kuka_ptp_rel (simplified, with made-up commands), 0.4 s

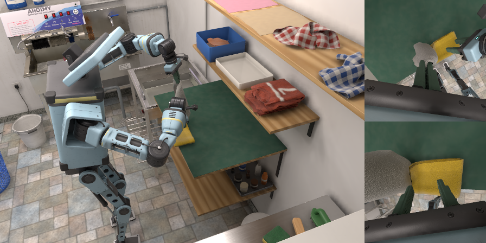R joints 75 34 -67 100 -106 78 54, 492 -86 1013, 17 38 -91, 14 -92 -36, 50. L joints 115 17 -87 81 96 -90 21, 519 40 1206, 20 -11 -97, -68 -73 -6, 3. Torso joints 512. Base. Camera 152 -1346 2092, 20 74 -64, 95 -30 -5

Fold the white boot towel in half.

R: PTP_REL {A1 -0.04, A2 0.02, A3 0.00, A4 -0.05, A5 0.02, A6 -0.03, A7 -0.06}
L: PTP_REL {A1 0.81, A2 0.01, A3 -1.17, A4 -0.18, A5 0.79, A6 0.88, A7 13.17}
L: GRIP(0.0)
